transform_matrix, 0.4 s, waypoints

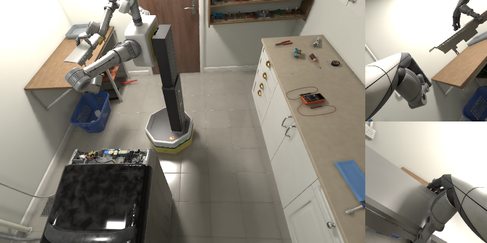R 662 -92 1157, 26 1 -97, 97 0 26, 104, tips 7 -23 127, 26 115 132, 7 114 134, -11 115 131. L 519 269 1085, 61 -22 -76, -72 26 -65, 0, tips 23 -48 87, 19 -51 134, 7 -47 81, -11 -43 72. Base. Camera -563 1327 2017, 18 -61 -78, -98 -18 -9
right matrix: -0.003 0.967 0.256 0.662 1.000 0.001 0.009 -0.092 0.008 0.256 -0.967 1.157; gripper: 0.104; thumb: 0.007 -0.023 0.127; index: 0.026 0.115 0.132; middle: 0.007 0.114 0.134; ring: -0.011 0.115 0.131
left matrix: -0.341 -0.717 0.608 0.519 -0.940 0.262 -0.218 0.269 -0.003 -0.646 -0.764 1.085; gripper: 0.000; thumb: 0.023 -0.048 0.087; index: 0.019 -0.051 0.134; middle: 0.007 -0.047 0.081; ring: -0.011 -0.043 0.072
base: 0.000 0.000 0.000

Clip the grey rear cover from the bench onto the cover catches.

right matrix: -0.003 0.967 0.255 0.661 1.000 0.001 0.007 -0.091 0.007 0.255 -0.967 1.159; thumb: 0.001 0.018 0.134; index: 0.024 0.085 0.136; middle: 0.006 0.100 0.134; ring: -0.011 0.107 0.133
left matrix: -0.341 -0.717 0.608 0.518 -0.940 0.262 -0.218 0.269 -0.003 -0.646 -0.763 1.085; thumb: 0.023 -0.047 0.086; index: 0.019 -0.052 0.136
base: 0.018 0.004 0.164
